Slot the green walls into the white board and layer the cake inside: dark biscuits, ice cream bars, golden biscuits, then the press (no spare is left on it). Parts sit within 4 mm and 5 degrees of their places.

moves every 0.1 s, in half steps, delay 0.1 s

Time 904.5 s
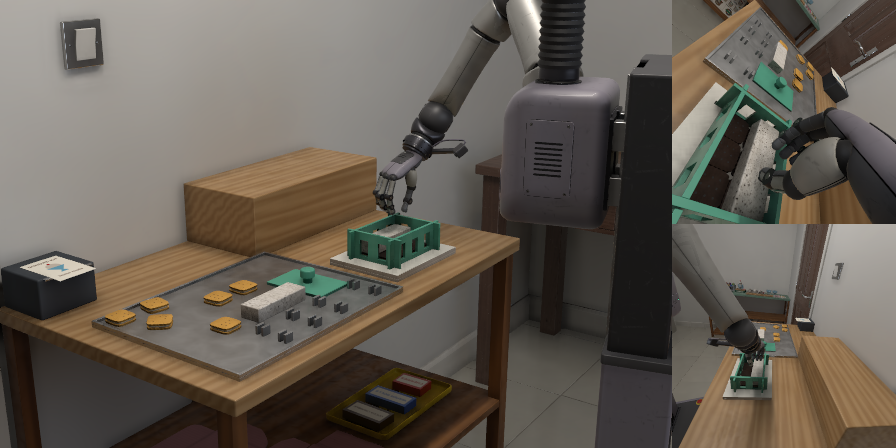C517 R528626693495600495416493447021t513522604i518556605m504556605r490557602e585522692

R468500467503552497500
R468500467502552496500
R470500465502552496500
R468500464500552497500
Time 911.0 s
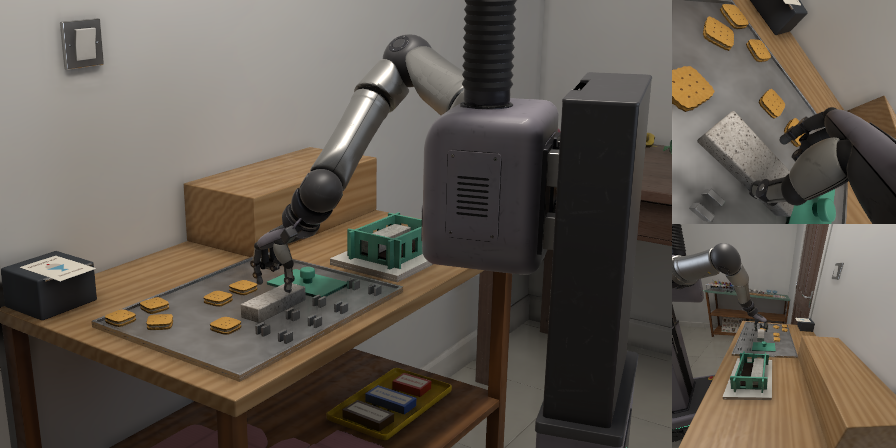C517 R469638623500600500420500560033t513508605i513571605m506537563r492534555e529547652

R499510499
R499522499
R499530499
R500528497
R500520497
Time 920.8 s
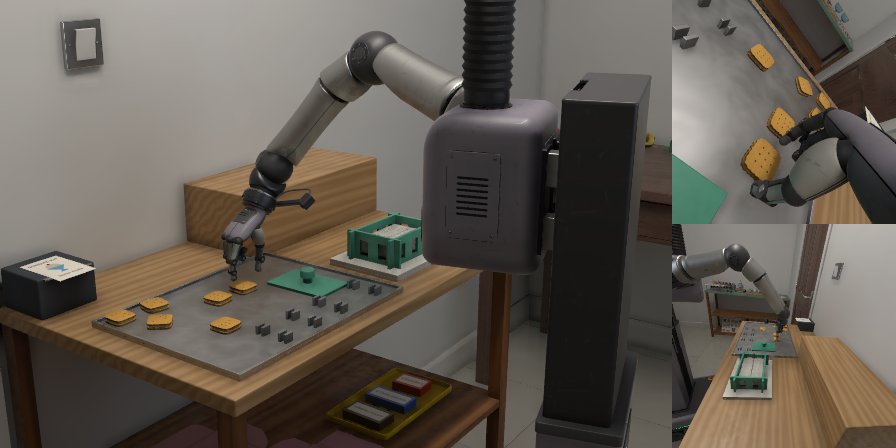C517 R455641646501600500434500425032t513509605i512569606m506536562r492534555e514545641

hold
hold
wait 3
R503498500
hold
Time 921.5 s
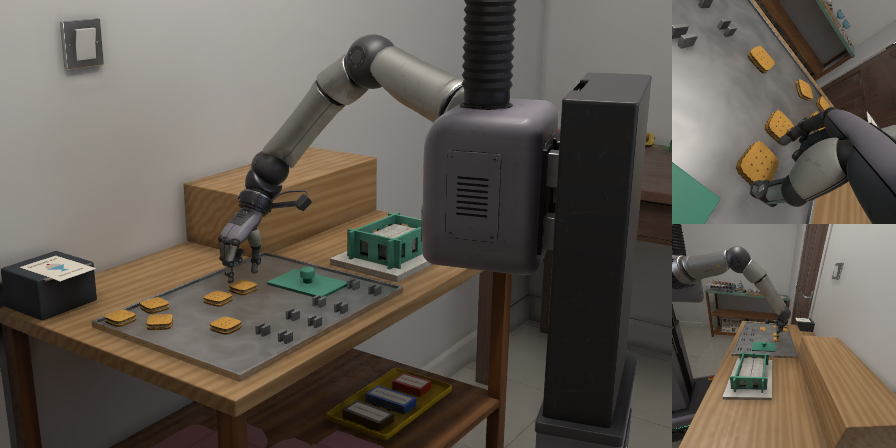C517 R454641645500600499436500423032t513509605i512569606m506536562r492534555e513546641

hold
hold
hold
R500510497501500501500i500501500
R499522496
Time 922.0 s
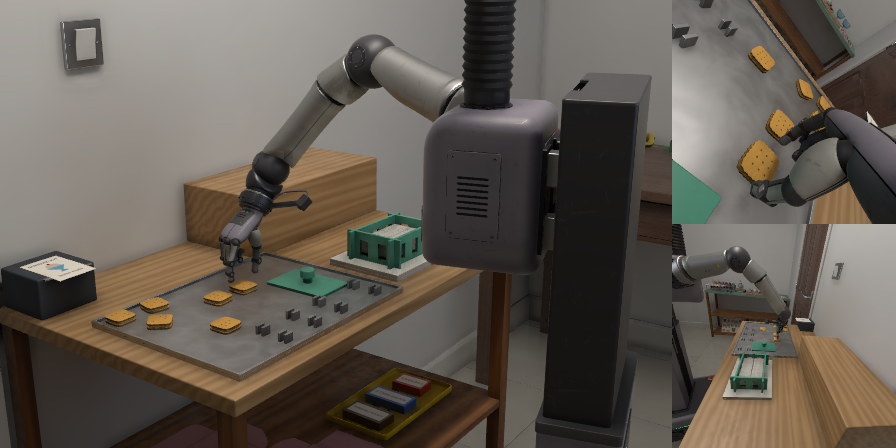C517 R454641645500600499436500423032t513509605i512569606m506536562r492534555e513546641

R499528496
R499526496501500501500
R500518497
hold
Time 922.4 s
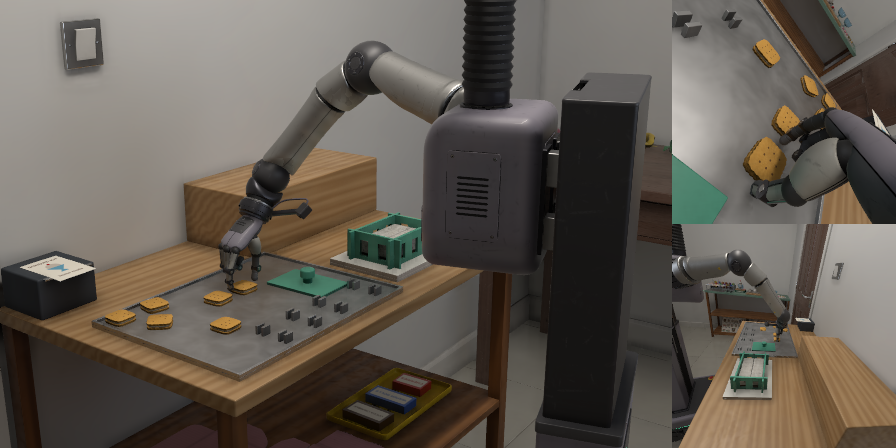C517 R454645645500600500436500423032t513509605i512570606m506536562r492534555e513548642

hold
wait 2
Rt500505500i500496500
R500500497
Ri500496500
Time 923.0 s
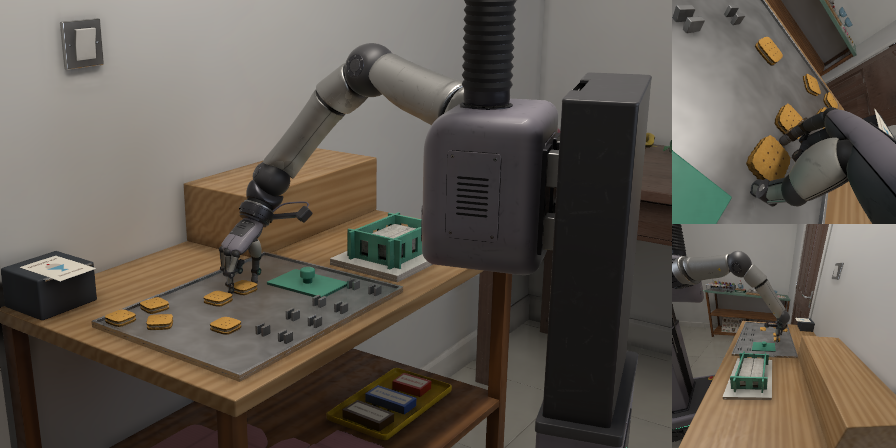C517 R454646645499600500436500423029t513510605i512568606m506536562r492534555e513549642

Rt500504500i500495500
Rt500504500i500495500
R504496499t500500499i500498500
R521484510t500504499i501495499m500500499
R543470525t500509498i501490498m500500498r500500498
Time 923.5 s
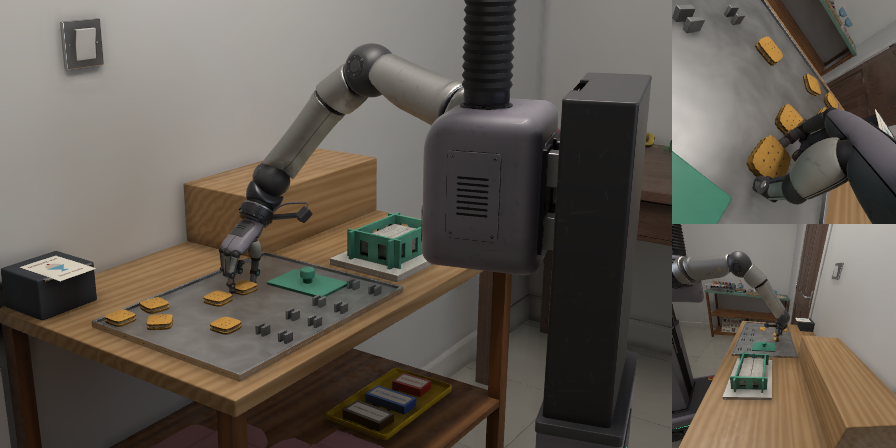C517 R454646645499600500436500423025t513513604i512565606m506536562r492534555e513549642

R571458543t501512499i502489498m500500497
R592454556r500500497
R609454567t501513498i501489498m500500497
R616454572r500500498e580458526
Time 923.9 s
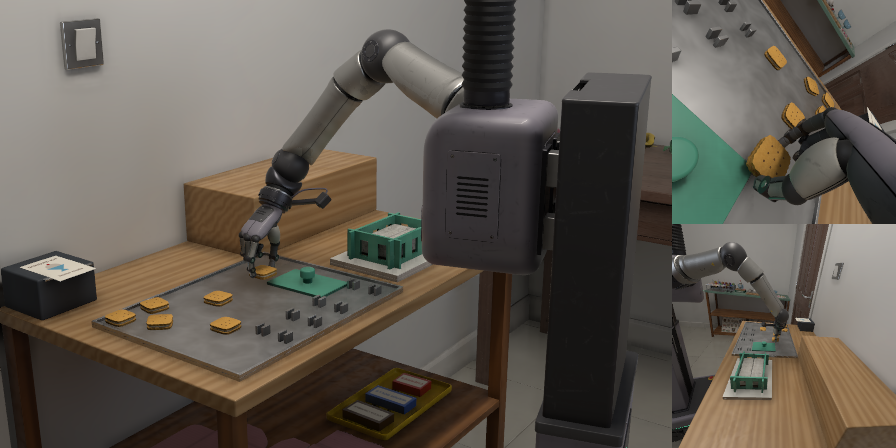C517 R464641652499600500436500423024t513514604i513564605m506536559r492534553e520544645

R621456575m500500497r500500498
R624456575
R626458576500498497500t501511498m500500497r500500498
R626458576
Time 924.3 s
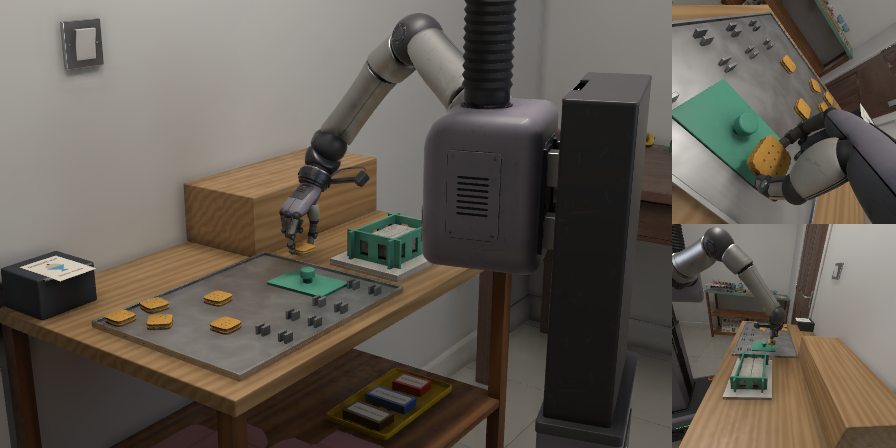C517 R483634665499600500436499423023t513514604i512564605m506536556r492534551e533538650

R623462576t501512498m500500498r500501498
R621464575
R619470575e559500510
R613478569m500501499r500501499e551508510
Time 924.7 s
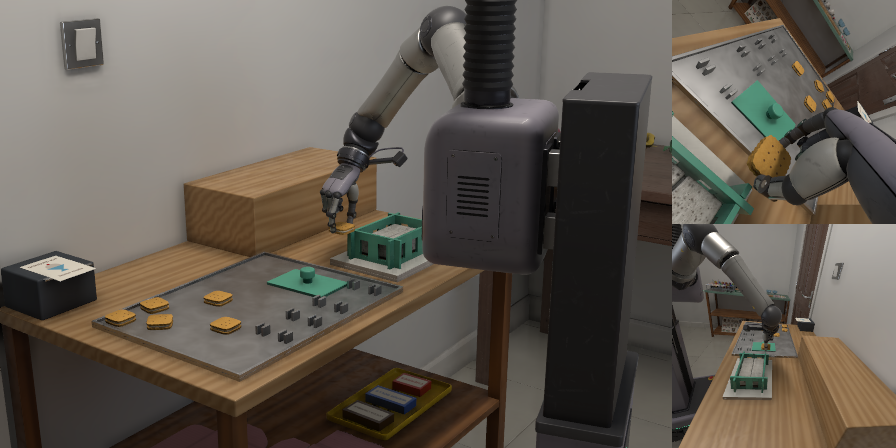C517 R502628677499600500436500423023t513514604i512564605m506536554r492535549e545535652

R596496557e539518512
R575512544e528526515
R546514528e517524512
R524510513r500501499e507516507
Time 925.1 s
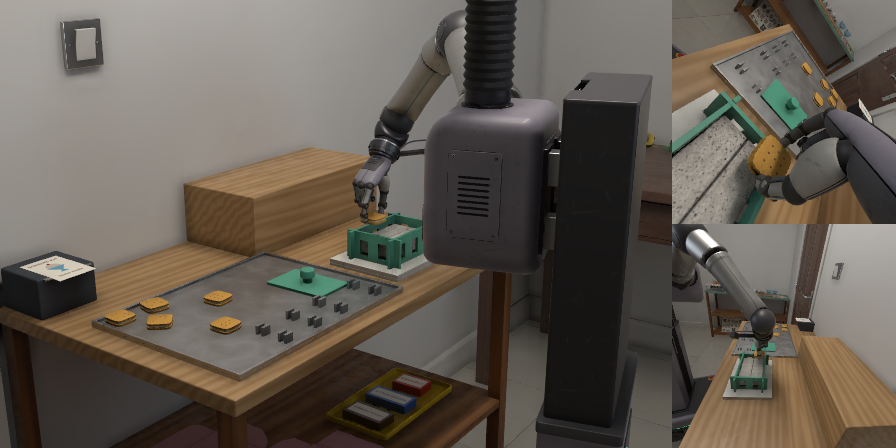C517 R518628687500600500436500423024t513514604i512564605m506537553r492535548e553538654

Re503508503
hold
hold
hold
R500506500500498503500
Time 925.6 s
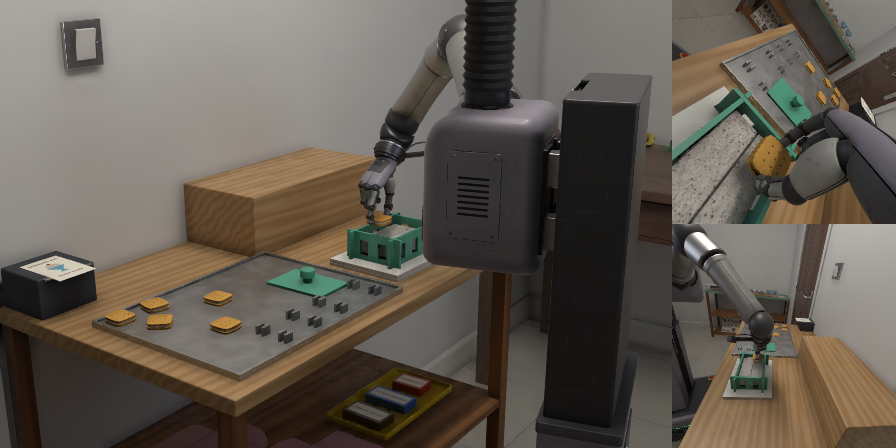C517 R519628688500600500436500423024t513514604i512564605m506537553r492536547e553539654

R500512503
R500516503
R499516501
R497514500
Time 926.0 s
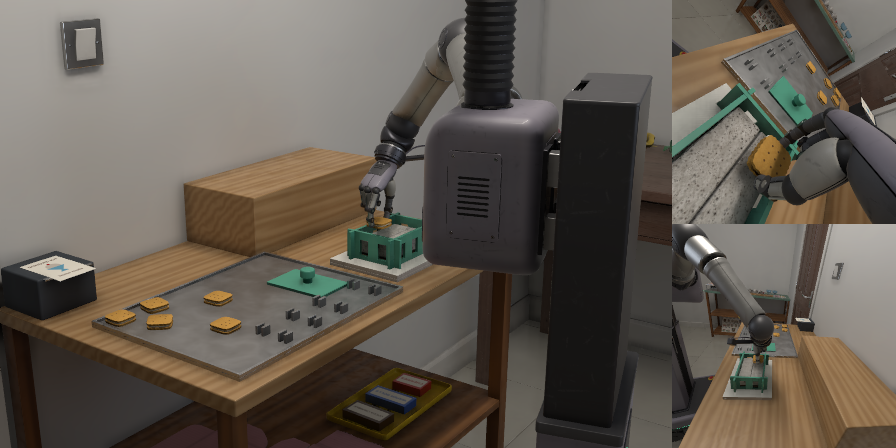C517 R519631688499600500437499422024t513514604i512564605m506537553r492536547e554541655

R497512500
R497514500
R499516499
R499516499
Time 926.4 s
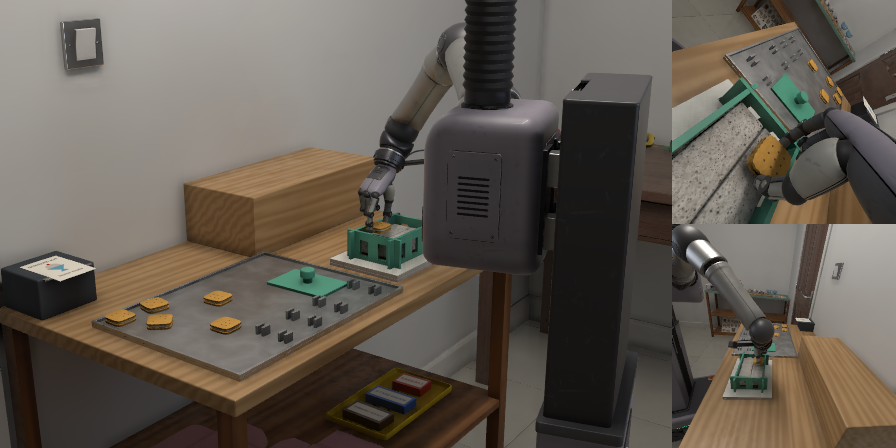C517 R518633689499600500437499422024t513514604i512564605m506537553r492536547e553542656

R500514497
R499508499
hold
hold
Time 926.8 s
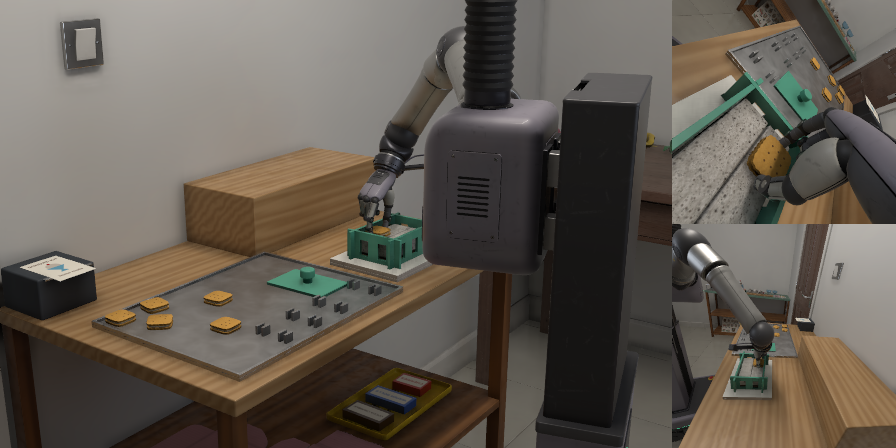C517 R518635689499600500437499422024t513514604i512564605m506537553r492536547e553544657

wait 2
R500500497t501506499i501494499
R500500497499500501500t500499500i500499500
R500498497487500510500t500498500i500501500
R501492499477500519500t500497500i500503500
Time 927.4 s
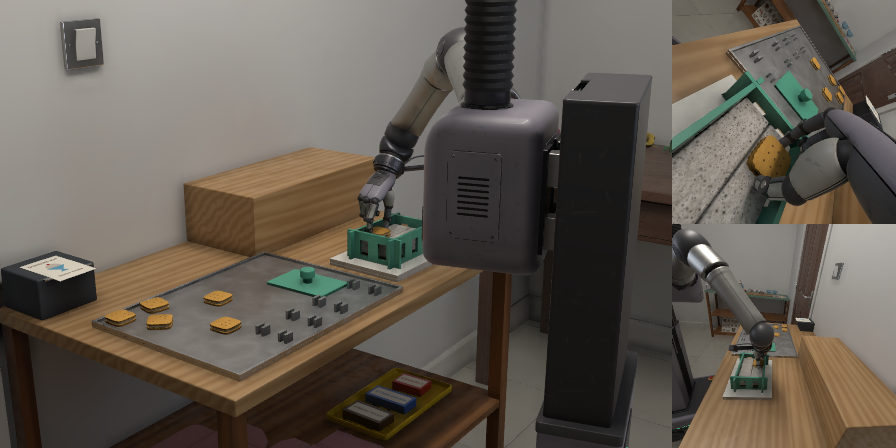C517 R518635689498600500437499422026t513513604i512564605m506537553r492536547e553544657

R504488499467500526500t500497500i500504500
R504488499464500529500
R500488494470502523500m500499503r500499503
R496490490478502518500m500499506r500498505
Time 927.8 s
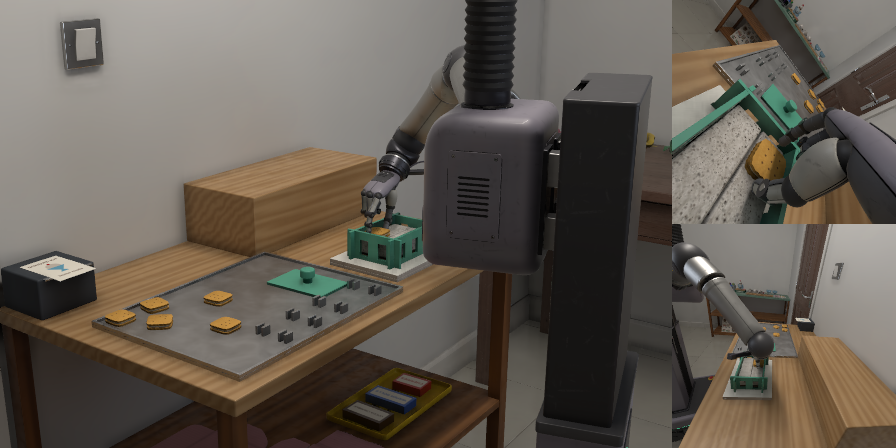C517 R518634688486597483439478424030t513510604i512568605m506537553r492536547e556552659

R490492484486500514500m500499506r500498506
R488494481490500510500m500500505r500499505
R488496481m500500504
R489498483r500500502
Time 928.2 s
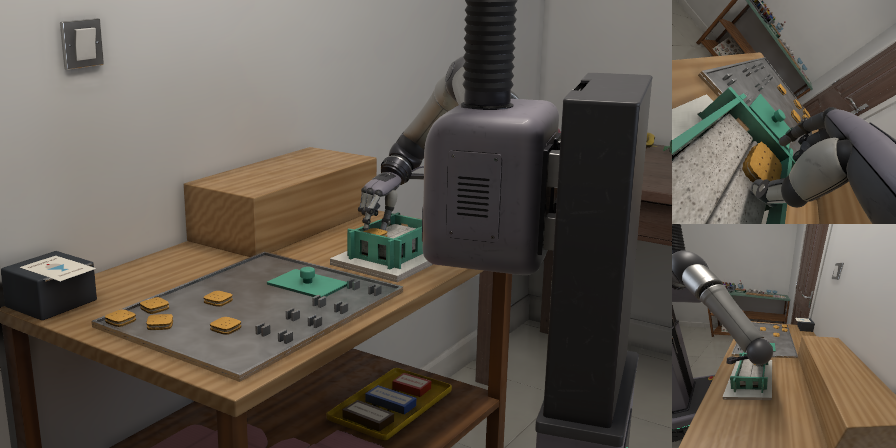C517 R516633686479594475441467427030t513509604i512568605m506536560r492534553e558557660

R492498489
Rr500500501
hold
hold
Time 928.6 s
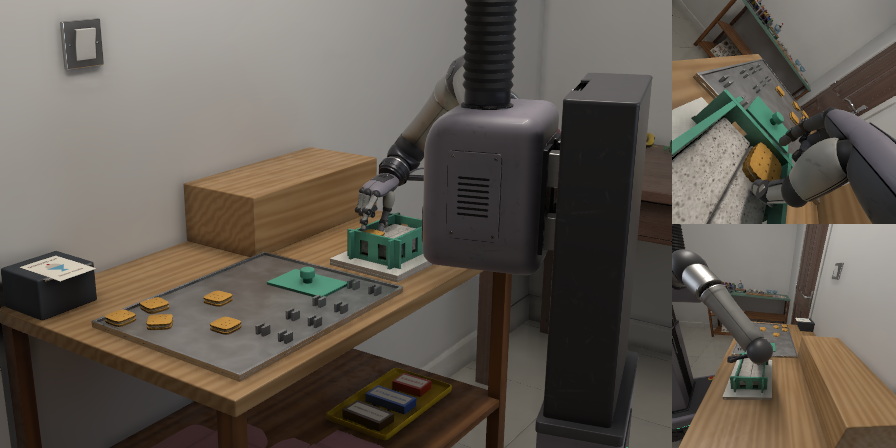C517 R515633684478594474441466427031t513509604i512568605m506536562r492534555e558556660

hold
hold
R499498496
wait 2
Rt500501500
hold
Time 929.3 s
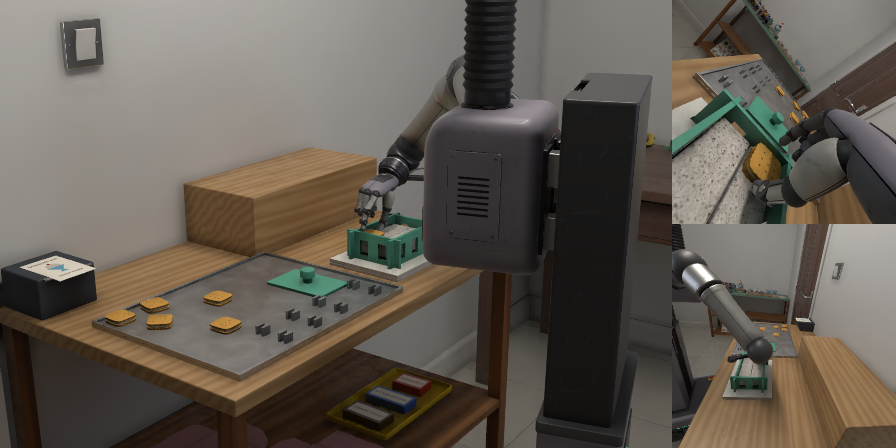C517 R515633684478594474441466427031t513509604i512568605m506536562r492534555e558556660

hold
R503496500
R504490502
R503472500
R492456494e500468494
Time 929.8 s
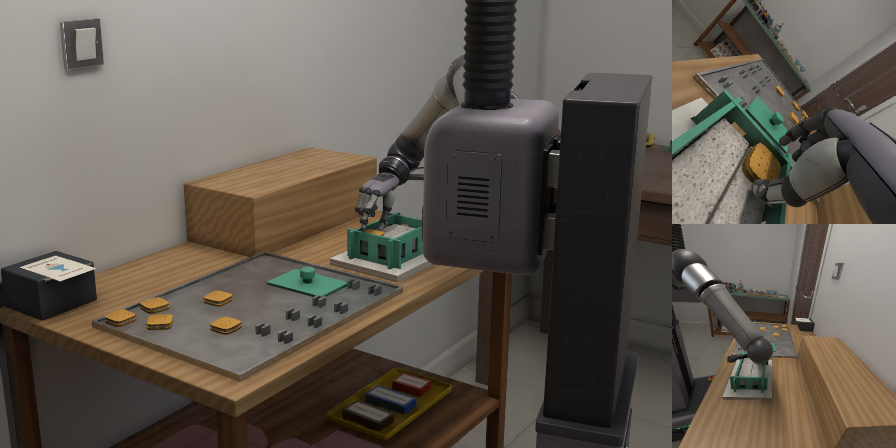C517 R515632685478594474441466427030t513510604i512568605m506536562r492534555e558556660

R461454471503498497500
R430466448507496493500
R403486427510496490500
R387502417513496490500
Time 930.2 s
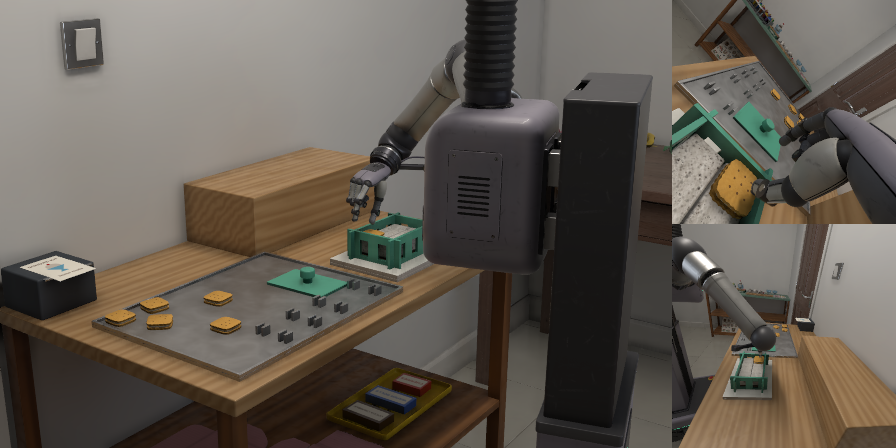C517 R509626680480595476441468426030t513510604i512568605m506536562r492534555e557549658

R380514412513496490500
R378522410513494490500
R378526407513494490500e410482478
R375530404513494490500
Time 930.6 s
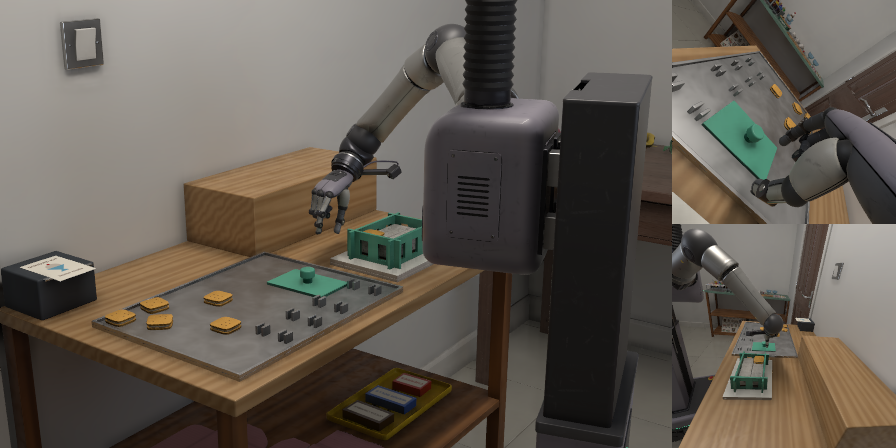C517 R491629667486597482441477422030t513510604i512568605m506536562r492534555e548543656

R375530404513494490500
R373532405514494492500
R373530405514496492500
R373530405514496492500
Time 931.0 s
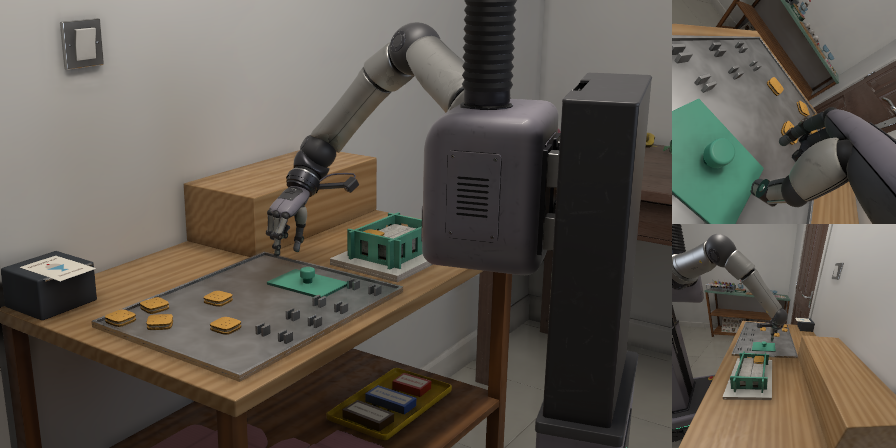C517 R472634653492599489443486419030t513510604i512568605m506536562r492534555e532542651

R373530405514496492500
R378530407514494492500
R393528417513494493500e404528431
R414522430510496493500
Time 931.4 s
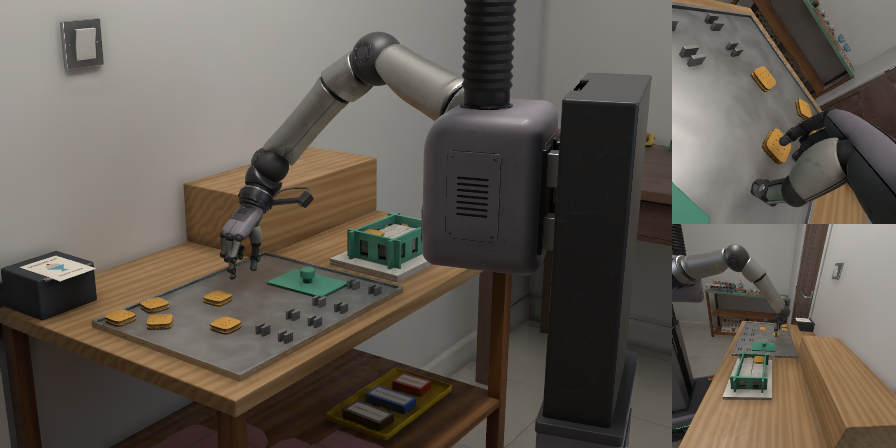C517 R450639637498600497445497416030t513510604i512568605m506536562r492534555e511546640

R444512454
hold
hold
hold
